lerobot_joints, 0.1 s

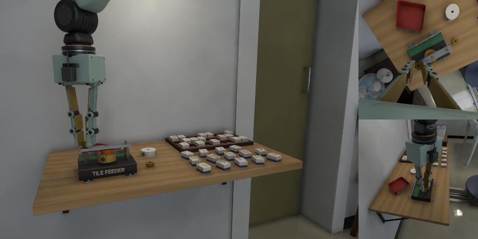R joints -45 63 74 0 43 -99, 705 671 117, 0 0 -100, -59 -81 0, 25. Torso joints 241. Camera -105 684 312, 92 -36 -18, -36 -93 0
{"j1.pos": -44.8, "j2.pos": 62.6, "j3.pos": 74.4, "j4.pos": 0.0, "j5.pos": 42.9, "j6.pos": -99.1, "grip.pos": 14, "t1.pos": 241.1}

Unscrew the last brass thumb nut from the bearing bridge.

{"j1.pos": -44.8, "j2.pos": 62.6, "j3.pos": 74.3, "j4.pos": 0.1, "j5.pos": 43.0, "j6.pos": -118.7, "grip.pos": 11, "t1.pos": 241.1}
